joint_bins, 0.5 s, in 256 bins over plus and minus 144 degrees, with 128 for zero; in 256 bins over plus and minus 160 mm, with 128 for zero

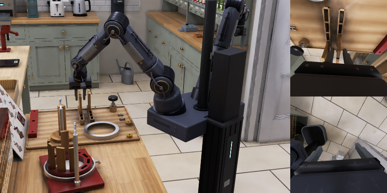R joints 51 -5 -13 90 -10 76 -63, 183 -567 1166, 0 0 -100, 0 -100 0, 110. L joints 39 24 10 101 -9 36 124, 459 399 980, 27 -16 -95, 49 87 0, 28. Torso joints 590. Base. Camera -1118 1427 1704, 68 -64 -36, -68 -73 3

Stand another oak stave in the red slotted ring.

128 128 128 128 128 128 128 255 128 128 127 128 127 128 128 1 128 128 128 128
